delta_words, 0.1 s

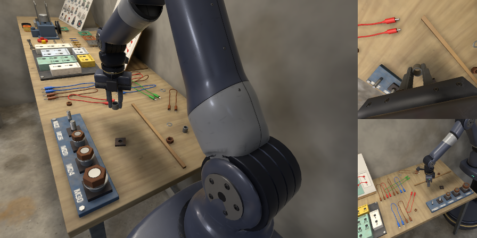R -171 402 589, -1 100 1, 99 0 11, 23. Base. Camera 483, 9 59 80, 99 -15 0

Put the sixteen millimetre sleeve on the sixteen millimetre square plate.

R left 42 up 9 near 37 ccw 6 close 23 B500500500
